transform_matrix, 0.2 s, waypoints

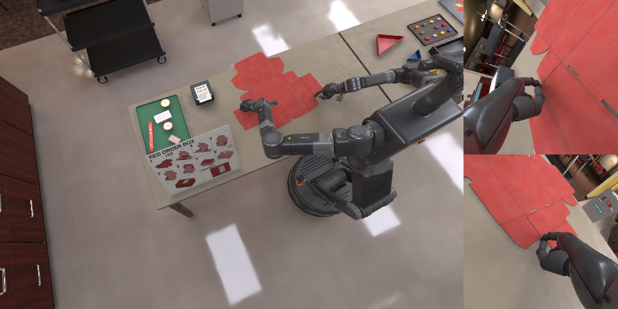R 387 -52 13, -8 -3 -100, 92 39 -8, 0, tips 33 78 95, 29 111 121, 5 40 64, -10 37 58, -22 38 55. L 539 419 12, 1 28 -96, -100 -1 -1, 0, tips 32 -78 94, 29 -109 122, 6 -40 64, -10 -38 59, -22 -38 54. Base. Camera -109 812 1309, 32 -14 -94, -46 -89 -3
right matrix: -0.388 0.918 -0.078 0.387 0.922 0.387 -0.029 -0.052 0.004 -0.084 -0.996 0.013; gripper: 0.000; thumb: 0.033 0.078 0.095; index: 0.029 0.111 0.121; middle: 0.005 0.040 0.064; ring: -0.010 0.037 0.058; little: -0.022 0.038 0.055
left matrix: 0.010 -1.000 0.008 0.539 -0.961 -0.007 0.278 0.419 -0.277 -0.010 -0.961 0.012; gripper: 0.000; thumb: 0.032 -0.078 0.094; index: 0.029 -0.109 0.122; middle: 0.006 -0.040 0.064; ring: -0.010 -0.038 0.059; little: -0.022 -0.038 0.054
base: 0.000 0.000 0.000

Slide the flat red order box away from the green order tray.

right matrix: -0.281 0.955 -0.100 0.377 0.960 0.279 -0.028 -0.080 0.001 -0.104 -0.995 0.013; thumb: 0.032 0.078 0.095; index: 0.029 0.110 0.122; little: -0.021 0.037 0.054
left matrix: -0.002 -1.000 0.000 0.533 -0.961 0.002 0.275 0.383 -0.275 0.001 -0.961 0.010; index: 0.031 -0.107 0.123; ring: -0.010 -0.038 0.058; little: -0.022 -0.037 0.055
